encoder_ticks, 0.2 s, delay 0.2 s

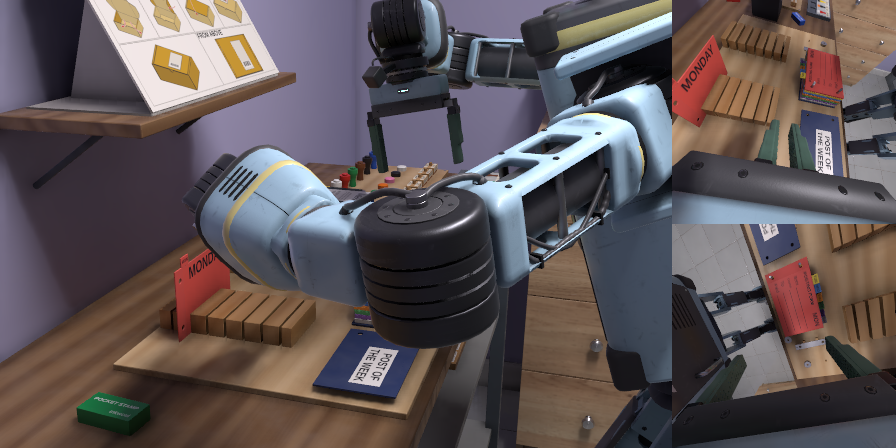R joints 104 28 -72 119 107 -100 9, 329 -67 1080, -20 10 -97, 97 -8 -21, 110. L joints 84 68 -73 110 120 -59 -61, 433 217 990, 0 -73 -68, -100 0 1, 15. Torso joints 468. Base. Camera 73 1080 1357, 31 -90 -31, -95 -32 0
3234,2368,1234,3404,3261,912,2152,110,3002,2818,1213,3298,3409,1375,1351,15,468,0,0,2048

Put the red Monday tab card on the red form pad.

3329,2246,1160,3371,3200,926,2172,110,3026,2688,1230,3030,3467,1275,1225,15,469,0,0,2048
